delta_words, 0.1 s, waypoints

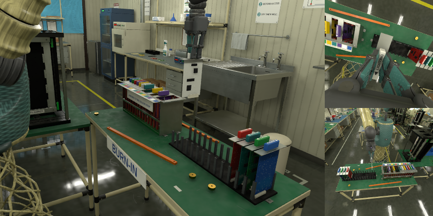R 137 116 1072, 1 100 -1, 54 -1 -84, 12. Base. Camera 538, 1 32 95, 100 -4 0

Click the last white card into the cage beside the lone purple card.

R left 30 away 60 tipaway 0 close 12 B500500500
